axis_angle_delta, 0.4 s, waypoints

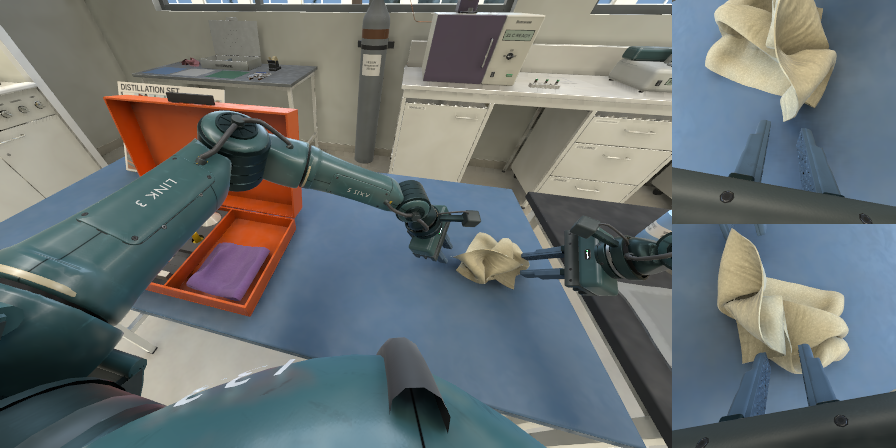R 496 -313 54, 40 43 -81, 92 -13 38, 29. L 511 -147 31, 22 -56 -80, -88 24 -41, 28. Base. Head 14 44. Camera 109 20 461, 70 17 -69, 24 -97 0

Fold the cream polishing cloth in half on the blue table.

right position: 0.4 1.4 -0.2
left position: 0.0 -1.8 -0.2; rotation: -0.44 -0.76 0.48 0.1
base: 0.0 0.0 0.0
head: -0.1 0.0
